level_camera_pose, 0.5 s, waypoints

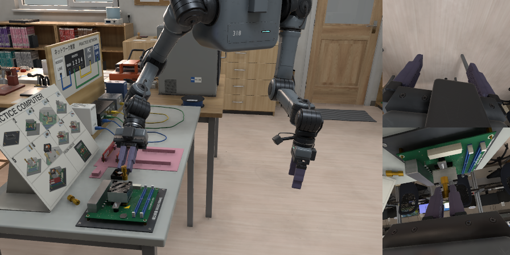R -192 480 886, -9 60 -79, 99 0 -12, 16. L 360 581 1003, -10 99 -7, -17 -9 -98, 94. Base. Camera 1360, 0 37 93, 100 -1 0
R452620472491560421599500488016 L590645501490599493483491402094 B500500500

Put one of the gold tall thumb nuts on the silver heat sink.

R452623471492560421599499489000
